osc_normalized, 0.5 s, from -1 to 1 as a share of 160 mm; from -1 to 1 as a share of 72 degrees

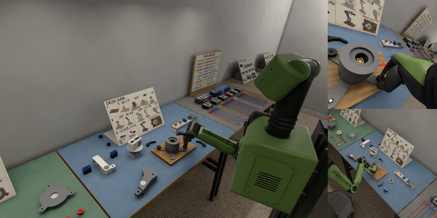R 425 -394 53, 0 0 -100, 41 -91 0, 10, tips 15 29 124, 15 63 125, 6 45 62, -10 43 56. Base. Camera 156 584 826, 36 -81 -46, -90 -43 6

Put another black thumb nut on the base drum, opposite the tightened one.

[-0.007, -0.010, -0.010, -0.005, -0.003, 0.000, 1.00, 0.000, 0.000, 0.000, 0.000, 0.000, 0.000, 0.000, 0.000, 0.000, 0.000, 0.000, 0.000, 0.000, 0.000, 0.000]
